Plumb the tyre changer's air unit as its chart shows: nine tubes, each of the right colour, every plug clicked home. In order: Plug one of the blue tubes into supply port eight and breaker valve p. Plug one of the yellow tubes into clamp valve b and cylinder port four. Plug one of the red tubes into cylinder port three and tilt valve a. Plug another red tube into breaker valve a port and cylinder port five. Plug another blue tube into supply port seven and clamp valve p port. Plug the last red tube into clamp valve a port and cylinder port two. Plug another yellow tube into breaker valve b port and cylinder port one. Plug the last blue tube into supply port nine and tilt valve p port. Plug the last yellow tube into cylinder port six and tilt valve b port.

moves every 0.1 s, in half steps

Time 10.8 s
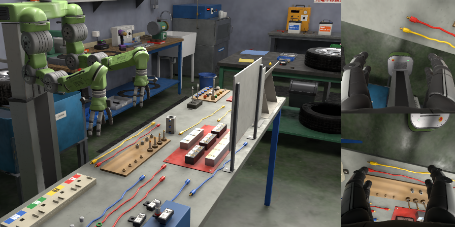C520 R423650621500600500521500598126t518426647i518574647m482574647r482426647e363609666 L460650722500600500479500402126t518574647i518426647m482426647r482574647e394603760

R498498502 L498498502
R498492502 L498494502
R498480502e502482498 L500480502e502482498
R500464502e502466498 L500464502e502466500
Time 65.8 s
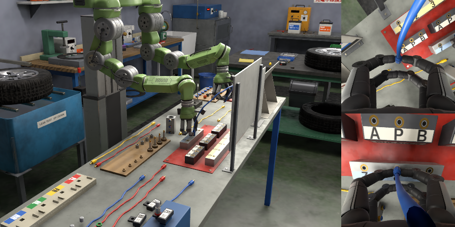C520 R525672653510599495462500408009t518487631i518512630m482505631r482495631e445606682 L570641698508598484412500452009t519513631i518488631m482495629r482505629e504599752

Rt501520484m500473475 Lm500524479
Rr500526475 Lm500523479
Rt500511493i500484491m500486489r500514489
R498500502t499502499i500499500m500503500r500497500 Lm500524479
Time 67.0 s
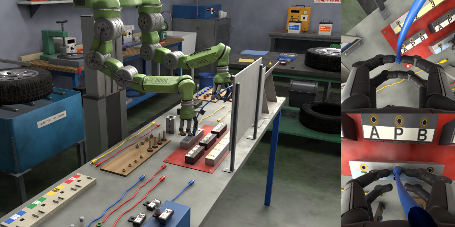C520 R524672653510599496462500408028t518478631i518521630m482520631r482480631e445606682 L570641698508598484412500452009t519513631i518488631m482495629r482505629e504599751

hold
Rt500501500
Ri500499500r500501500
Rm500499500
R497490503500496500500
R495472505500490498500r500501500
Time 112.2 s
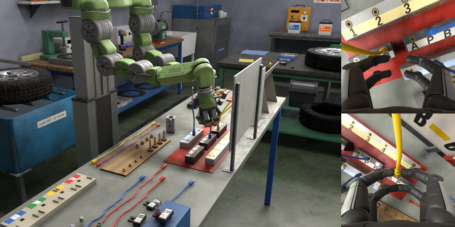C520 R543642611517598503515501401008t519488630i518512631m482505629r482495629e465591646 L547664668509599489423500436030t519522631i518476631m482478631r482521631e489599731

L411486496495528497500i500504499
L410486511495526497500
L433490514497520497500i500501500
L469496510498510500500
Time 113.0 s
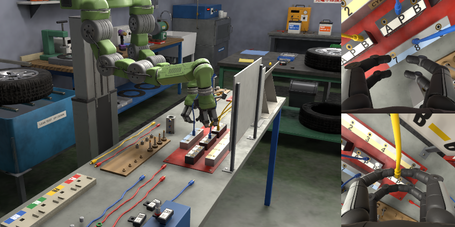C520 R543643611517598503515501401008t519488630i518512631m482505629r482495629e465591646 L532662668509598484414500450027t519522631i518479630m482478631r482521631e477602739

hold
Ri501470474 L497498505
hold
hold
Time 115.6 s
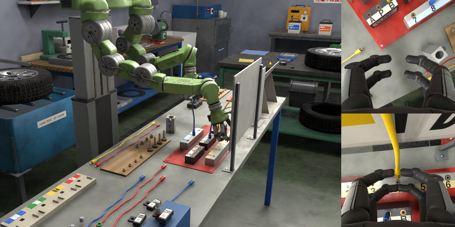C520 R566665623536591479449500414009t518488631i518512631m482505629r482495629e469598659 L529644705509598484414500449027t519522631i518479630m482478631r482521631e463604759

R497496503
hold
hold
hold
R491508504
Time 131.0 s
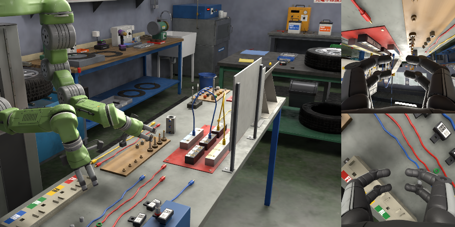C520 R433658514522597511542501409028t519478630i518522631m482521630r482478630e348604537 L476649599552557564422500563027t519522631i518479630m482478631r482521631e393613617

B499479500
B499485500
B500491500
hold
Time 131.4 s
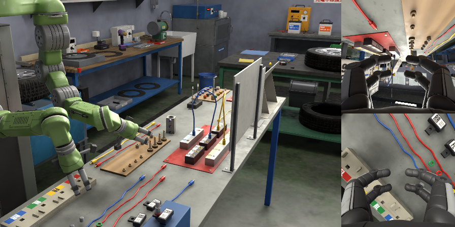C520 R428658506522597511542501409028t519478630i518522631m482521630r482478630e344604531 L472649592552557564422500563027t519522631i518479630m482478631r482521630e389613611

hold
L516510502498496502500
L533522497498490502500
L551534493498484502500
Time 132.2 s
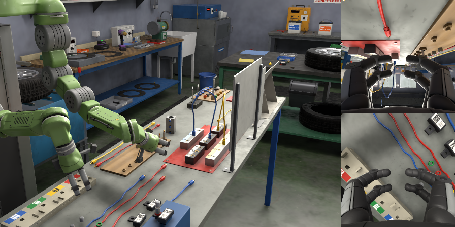C520 R429658506522597511542500409028t519478630i518522631m482521630r482478630e344604531 L490662590537560571412499547027t519522631i518479630m482478631r482521631e410609596

L542528497494490501500
L519514498
L504502501
hold
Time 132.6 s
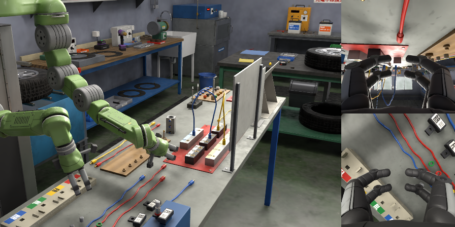C520 R429658507522597511542500409028t519478630i518522631m482521630r482478630e344604531 L496666589533562571409500542027t519522631i518479630m482478631r482521631e417606592

hold
L498500500500500500500
L500500500
L498512500500502500500
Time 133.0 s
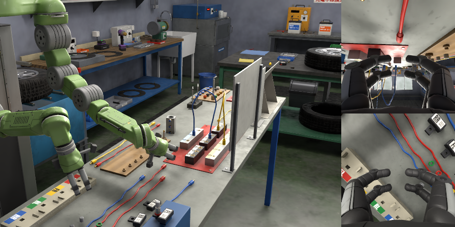C520 R429658506522597511542500409028t519478630i518522631m482521630r482478630e344604531 L496666589533562571410500543027t519522631i518479630m482478631r482521631e417606592

L496534501500504500500
L493548503500506500500
L497550503500504498500
L498540502
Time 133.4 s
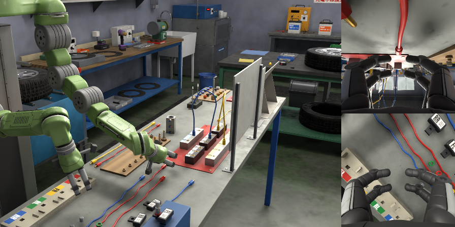C520 R429658506522597511542500409028t519478630i518522631m482521630r482478630e344604531 L496673589535562570411500545027t519522631i518479630m482478631r482521631e418608591

L498522500
L498508500
L498502502
hold
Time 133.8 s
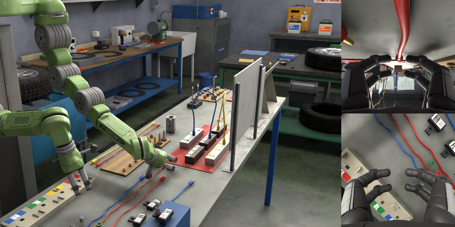C520 R429658506522597511542500409028t519478630i518522631m482521630r482478630e344604531 L496678589536561570411500545027t519522630i518479630m482478631r482521631e419608590

Lt500499500
hold
Lt500495500i500505500m500505500r500495500
hold
Lm500505499r500495500
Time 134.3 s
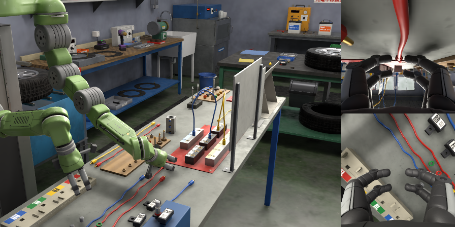C520 R429658506522597511542500409028t519478630i518522631m482521630r482478630e344604531 L496678589536561570411500545021t519518630i518482630m482481631r482518631e419608590

Lt500497500i500505500m500505499r500495500
Li500505500m500505500r500495500
Lt500497500i500505500m500505500r500495500
Lt500497500i500505500m500505500r500495500
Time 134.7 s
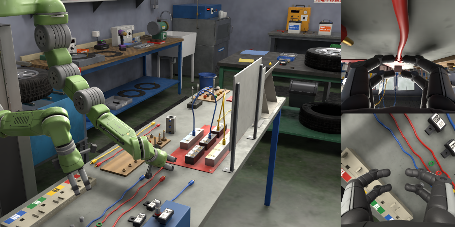C520 R429658506522597511542500409028t519478630i518522631m482521630r482478630e344604531 L496678589536561570411500545014t519516630i518486630m482486630r482514631e418608590

Lt500501500i500499500m500505500r500495500
Li500499500m500505500r500495500
Lm500505500r500495500
Lm500505500r500495500
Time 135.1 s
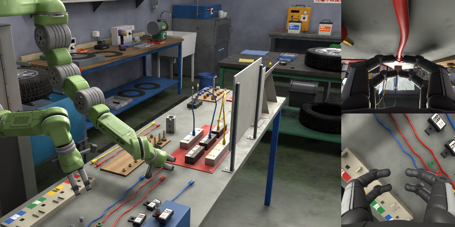C520 R429658506522597511542500409028t519478630i518522631m482521630r482478630e344604531 L496678589536561570411500545013t519516630i518487630m482492631r482508631e418608590

Lt500492497i500511495m500510494r500490494
Lt500485492i500521486m500519484r500481484
Lt500480487i500528478m500525476r500475476
L498488502t500485490i500523483m500521482r500479482
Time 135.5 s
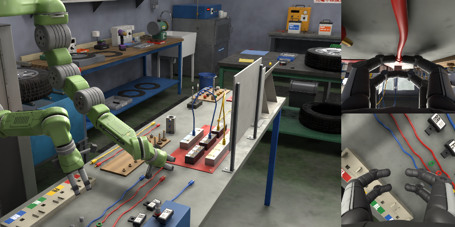C520 R429658506522597511542500409028t519478630i518522631m482521630r482478630e344604531 L496678589536561570411500545009t519514629i518488630m482495629r482505629e418608590

R501500504 L498468500500502500500t499484491i500524484m500521485r500479485
R502500509500498498500e502510500 L501440494502504498500r500480485
R503498513e502514500 L502416484505508497500t499488494i500519489m500516490r500484490
R505498513500498498500e502512500 L501404476505512497500t500489494i500518489m500515491r500485491e492490498
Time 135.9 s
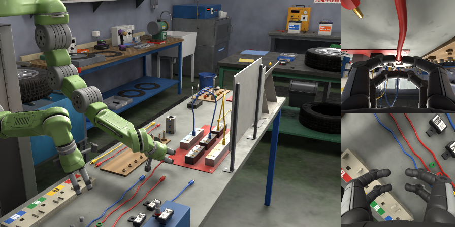C520 R429658508523597511543500410028t519478630i518522631m482521630r482478630e344606531 L496667587539560570413500549009t518513630i518488631m482495629r482505629e415608592

R505500513501498496500 L503402470507516495500t501487492i500521486m500517488r500482488e482490498
R504500511 L504404466510518494500t501485490i500524483m500520485r500480485
R506500512 L502404462510520494500t500483489i500526481m500522483r500478482
R505502513502498498500 L502406462510520494500t500482487i500528478m500524480r500475479
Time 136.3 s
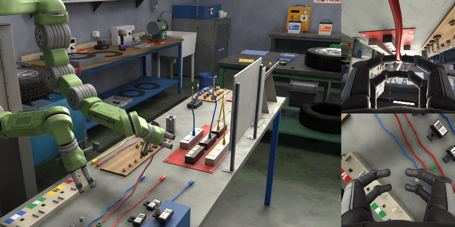C520 R431658510524596512544500410028t519478630i518522631m482521630r482478630e344606532 L497646580550555567420500560009t519513630i518488631m482495629r482505629e411605592

R505500513 L505406460510522492500t499481486i500529476m500525478r500474478
R505498513501498496500 L502408462510522492500t500481486
R505498513 L503406460508522492500i500529477m500525479
R505500513500498498500 L502406462508520492500t501482488i500528479m500524481r500476481
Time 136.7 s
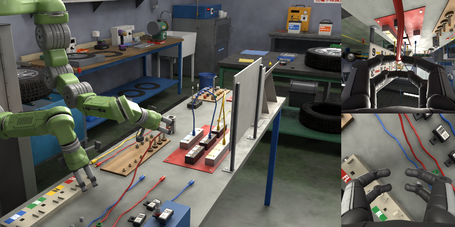C520 R433659513526596513545500411028t519478630i518522631m482521630r482478630e344606532 L499626571563548561431500572009t518513630i518488631m482495629r482505629e408603590

R505500513500498498500 L502406462508520492500t500484489i500525481m500522483r500478483
R505500513501498496500 L503406460506522491500t500488492i500521486m500517488r500483488
R505500513 L503408460506522491500t500491495i500516491m500512493r500488493
R505500513502498498500 L502408462506522491500
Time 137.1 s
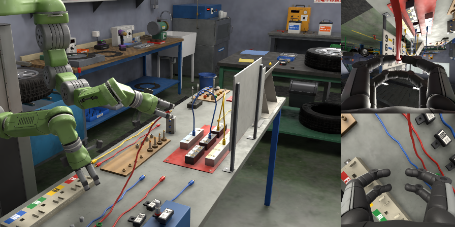C520 R434659515527595514546500411028t519478630i518522631m482521630r482478630e344607532 L500609563573542553441500581009t519513630i518488631m482495629r482505629e406599588

R505500513502498498500 L502406462506522491500r500488492
R505500513501498496500 L502406462504522491500
R505498513 L502406462505522489500
R503500513500498498500 L500408463505520489500
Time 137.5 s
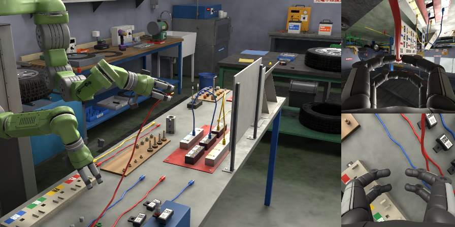C520 R435659518528595515547500412028t519478630i518522631m482521630r482478630e344607532 L501589554583535542455500589009t519513630i518488631m482495629r482505630e406594585

R504500511 L501414467504518491500t499490493i500517489m500514491r500486490
R504500511502498498500 L500422471502518492500t499490494i500516490m500513492r500487491
R504498511 L501432478502516492500t500491494m500512492
R504498509500500498500 L500440482501512494500
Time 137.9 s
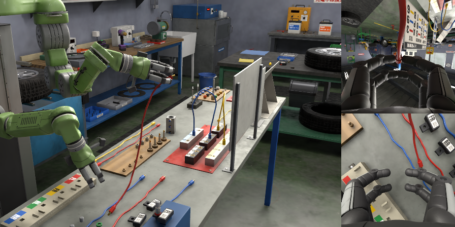C520 R437659520529594516548500412028t519478630i518522631m482521630r482478630e345607533 L502569546591528531468500595009t518513630i518488631m482495629r482505630e406589582

R503498507500500498500 L499448487501508496500
R501500506 L498456491500506498500
R501500506500498498500 L499464496500504498500
L498474500
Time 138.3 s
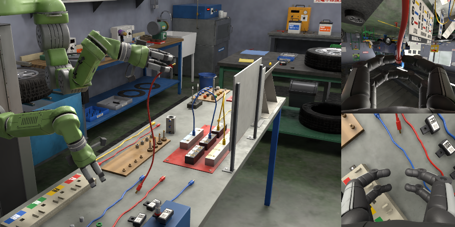C520 R437659521530594517549500413028t519478630i518522631m482521630r482478630e345607533 L502560543593526527473500596009t519513630i518488631m482495629r482505630e407585580

R499498504 L498482502
R499498504 L500488502
hold
hold
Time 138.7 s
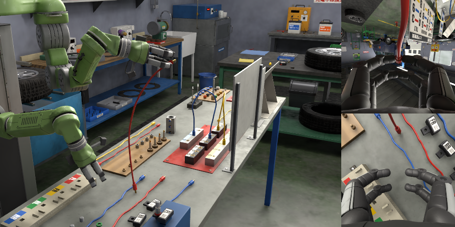C520 R437659522530594517549500413028t519478630i518522631m482521630r482478630e344607533 L502557543593526526473500596009t519513630i518488631m482495629r482505630e408584579

hold
hold
hold
hold
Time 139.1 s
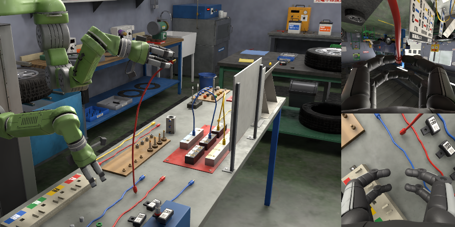C520 R437659522530594517549500413028t519478630i518522631m482521630r482478630e344607533 L502557543593526526473500596009t519513630i518488631m482495629r482505630e408584579

hold
hold
hold
hold
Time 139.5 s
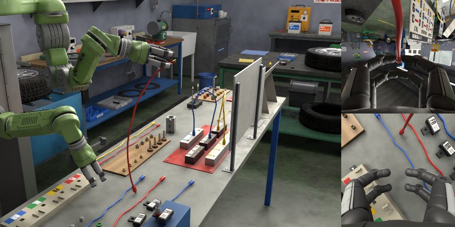C520 R437659522530594517549500413028t519478630i518522631m482521630r482478630e344607533 L502557543593526526473500596009t519513630i518488631m482495629r482505630e408584579

hold
hold
hold
hold
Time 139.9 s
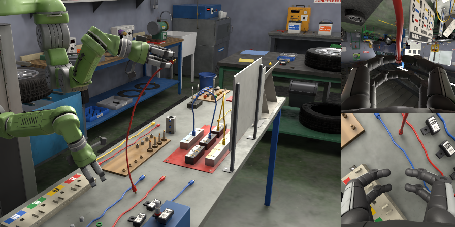C520 R437659522530594517549500413028t519478630i518522631m482521630r482478630e344607533 L502557543593526526473500596009t519513630i518488631m482495629r482505630e408584579

hold
hold
hold
hold
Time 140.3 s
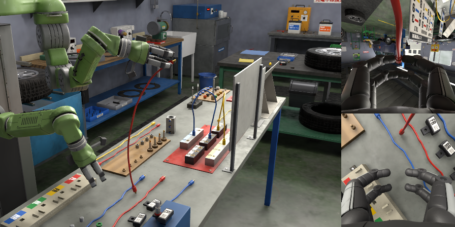C520 R437659522530594517549500413028t519478630i518522631m482521630r482478630e344607533 L502557543593526526473500596009t519513630i518488631m482495629r482505630e408584579

L504498511
L510498521
L518498531
L522498538
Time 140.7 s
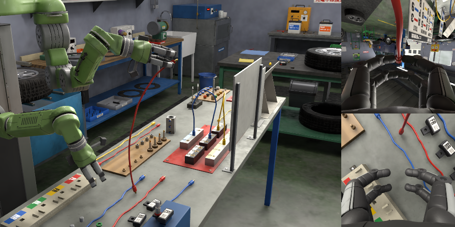C520 R437659522530594517549500413028t519478630i518522631m482521630r482478630e344607533 L504557546593526526473500596009t519513630i518488631m482495629r482505630e409585581

L526498541i501515491r500488492
L526500541
L526500541
L524498538
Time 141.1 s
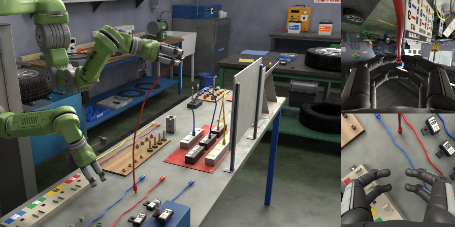C520 R437659522530594517549500413028t519478630i518522631m482521630r482478630e344607533 L511557554593526526473500596009t519513630i518488631m482495629r482505630e411586585

L517498533
L513498525
L505498513
hold
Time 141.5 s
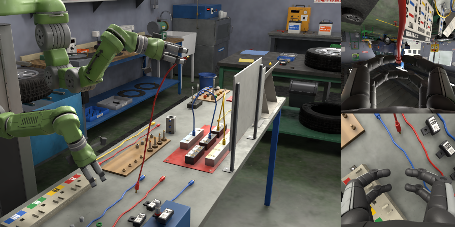C520 R437659522530594517549500413028t519478630i518522631m482521630r482478630e344607533 L514557559593526526473500596009t519513630i518488631m482495629r482505630e412586588

hold
Li501515491
Li501515491
Li501515491
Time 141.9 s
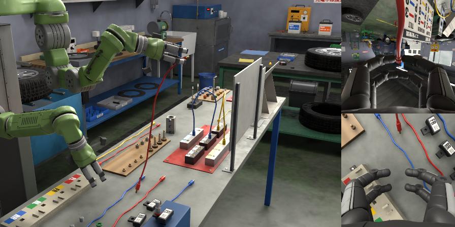C520 R437659522530594517549500413028t519478630i518522631m482521630r482478630e344607533 L514557559593526526473500596009t519513630i518488631m482495629r482505630e412586588

L498498500i501515491
Li501515491
L498500502i501515491
Li501515491
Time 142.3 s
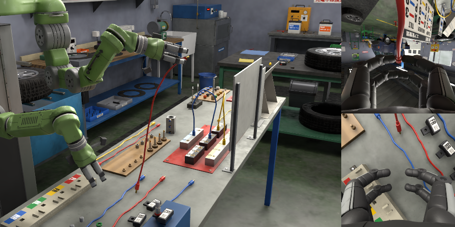C520 R437659522530594517549500413028t519478630i518522631m482521630r482478630e344607533 L514557559593526526473500596009t519513630i518488631m482495629r482505630e412586588

Li502515491
Li502515491
Li502515491
L498498502i502515491
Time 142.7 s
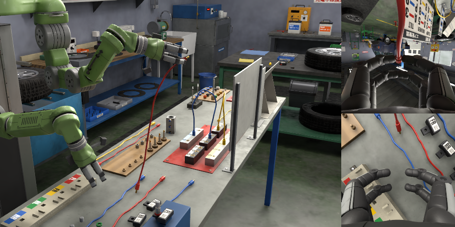C520 R437659522530594517549500413028t519478630i518522631m482521630r482478630e344607533 L514557559593526526473500596009t519513630i518488631m482495629r482505630e412586588

Li502515491
R500500502 Li502515491
R512506503498494502500 Li502515491
R527514506496486501500 Li502515491
R545524508493476503500 Li502515491
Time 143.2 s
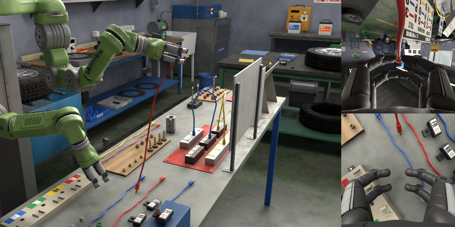C520 R439660522529594517552500414028t519478630i518522631m482521630r482478630e348608532 L514557559593526526473500596009t519513630i518488631m482495629r482505630e412586588

R559532511491468502500 Li502515491e498494502
R569534513489464502500 Li502515491
R569536513489464502500 Li502515491
R568536517490468500500 Li502515491
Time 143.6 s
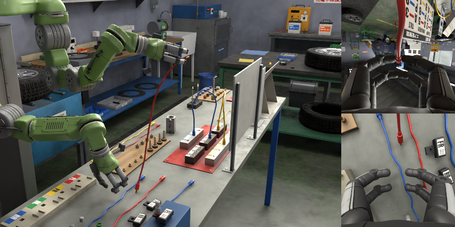C520 R454669525522596517573496431028t519478630i518522631m482521630r482478630e365608530 L514557559593526526473500596009t519513630i518488631m482495629r482505630e412586588

R564540525492472498500 Li502515491
R554542541494482499500 Li502515491
R545538553 Li502515491
R530524548498498498500 Li502515491
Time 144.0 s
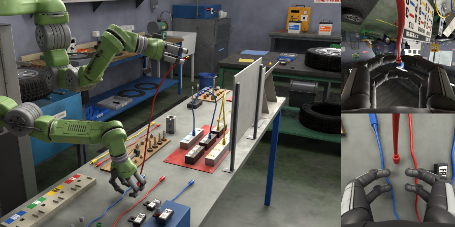C520 R467677532519597516581494442028t519478630i518522631m482521630r482478630e378606531 L514557559593526526473500596009t519513630i518488631m482495629r482505630e412586588

R516508530 Li502515491
R505500513 Li502515491
R499498504 Li502515491
Lt499491494i502515491
